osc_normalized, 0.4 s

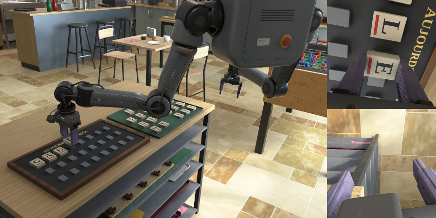R 508 -265 58, 7 0 -100, -67 -74 -5, 94. L 199 684 59, 0 -1 -100, 81 59 0, 46. Base. Camera -928 718 688, 85 -33 -41, -34 -94 5

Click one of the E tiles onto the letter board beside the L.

[0.000, 0.000, 0.000, 0.000, 0.000, 0.000, -1.00, -0.003, 0.008, -0.040, 0.000, 0.000, 0.000, 0.24, 0.000, 0.000, 0.000]
